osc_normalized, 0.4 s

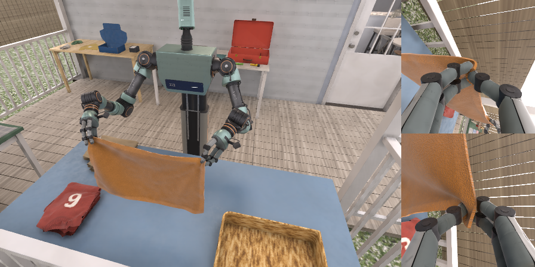R 683 -243 1201, 83 42 -37, 40 0 91, 0, tips 0 -6 145, 12 3 147, -12 1 146. L 685 243 1201, 83 -43 -36, 25 -31 92, 0, tips 0 6 144, 12 -1 146, -12 0 145. Base. Camera 1259 358 1761, -79 -18 -59, -23 97 1

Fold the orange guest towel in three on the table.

[0.000, 0.000, 0.000, 0.000, 0.000, 0.000, 1.00, 0.000, 0.000, 0.000, 0.000, 0.000, 0.000, 0.000, 0.000, 0.000, 0.000, 0.000, 0.000, 0.000, 0.000, 0.000, 1.00, 0.000, 0.000, 0.000, 0.000, 0.000, 0.000, 0.000, 0.000, 0.000, 0.000, 0.000, 0.000]
